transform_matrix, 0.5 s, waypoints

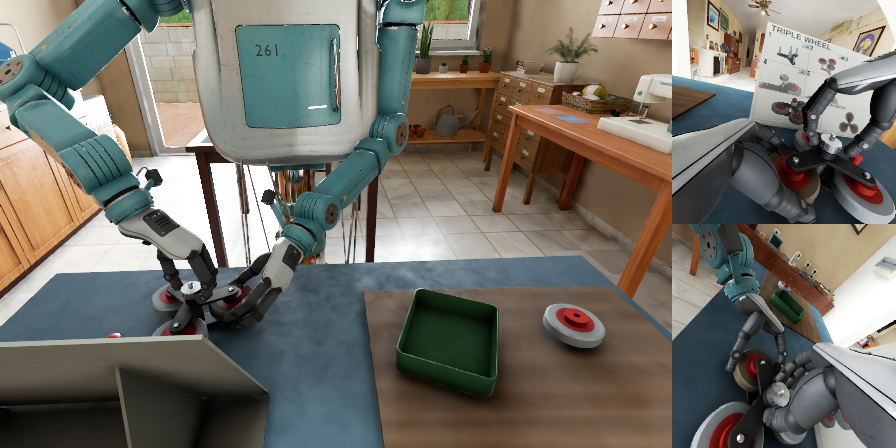R 423 -188 74, -1 -1 -100, 53 85 -1, 38, tips 15 21 124, 24 73 125, 7 74 126. L 410 -126 28, 10 -82 -57, -99 -12 0, 73, tips 15 1 126, 24 -86 126, 7 -88 125. Base. Camera 904 -17 437, -87 12 -48, 14 99 -1
right matrix: -0.849 0.528 -0.008 0.423 0.528 0.849 -0.006 -0.188 0.003 -0.009 -1.000 0.074; gripper: 0.038; thumb: 0.015 0.021 0.124; index: 0.024 0.073 0.125; middle: 0.007 0.074 0.126
left matrix: 0.070 -0.993 0.097 0.410 -0.564 -0.120 -0.817 -0.126 0.823 0.002 -0.568 0.028; gripper: 0.073; thumb: 0.015 0.001 0.126; index: 0.024 -0.086 0.126; middle: 0.007 -0.088 0.125
base: 0.000 0.000 0.000

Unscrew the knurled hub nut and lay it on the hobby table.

right matrix: -0.069 0.998 -0.006 0.422 0.998 0.069 0.007 -0.185 0.007 -0.005 -1.000 0.074; thumb: 0.015 0.020 0.124; index: 0.023 0.072 0.125; middle: 0.007 0.073 0.126
left matrix: 0.071 -0.993 0.097 0.410 -0.564 -0.120 -0.817 -0.125 0.823 0.003 -0.568 0.028; gripper: 0.058; thumb: 0.016 -0.026 0.126; index: 0.023 -0.073 0.125; middle: 0.006 -0.075 0.124
